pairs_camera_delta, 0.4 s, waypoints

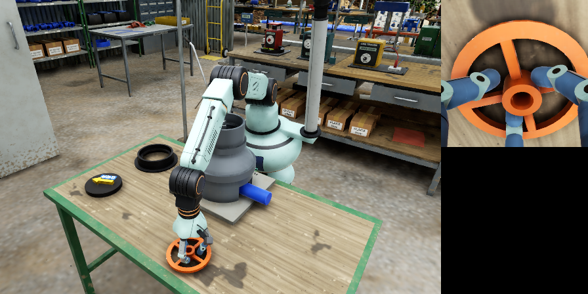R -87 310 899, -1 88 48, -99 6 -13, 35, tips 0 -24 147, 23 13 147, -23 13 147. Base. Camera 732, 1 -87 -49

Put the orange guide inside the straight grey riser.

position x=+0 y=-5 z=-3 rotation rx=+0.6 ry=-0.2 rz=+0.3 grip=-23 thumb thumb_x=+0 thumb_y=+16 thumb_z=-8 index index_x=-24 index_y=-13 index_z=-13 middle middle_x=+24 middle_y=-13 middle_z=-14 | base forward=+0 left=+0 turn_left=+0.0
